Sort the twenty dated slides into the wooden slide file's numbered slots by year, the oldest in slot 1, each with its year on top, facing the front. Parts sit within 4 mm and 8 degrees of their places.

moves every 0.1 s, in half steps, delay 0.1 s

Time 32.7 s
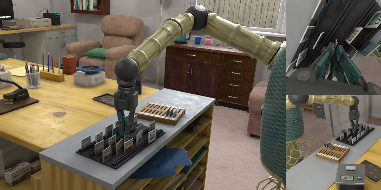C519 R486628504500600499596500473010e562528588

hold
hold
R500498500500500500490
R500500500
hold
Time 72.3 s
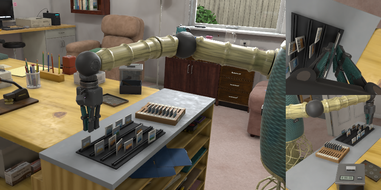C519 R454621492502600501416501554010e547556569

R490514493
R497504500
hold
hold
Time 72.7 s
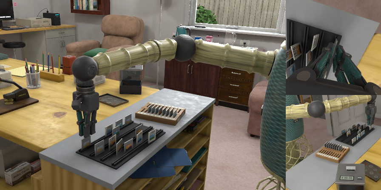C519 R452624490500600500417500555010e545559565

hold
R500500500
hold
R500508500
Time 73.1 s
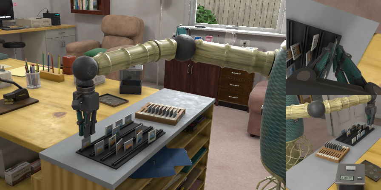C519 R452624490500600500417500555010e545559565

R499518501
R499524501
R500524500
R500518500
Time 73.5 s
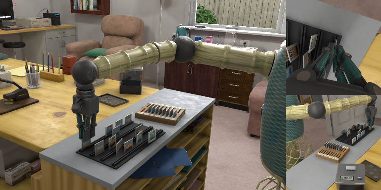C519 R452628490500600500417500555010e545561565

hold
hold
R501498499
hold
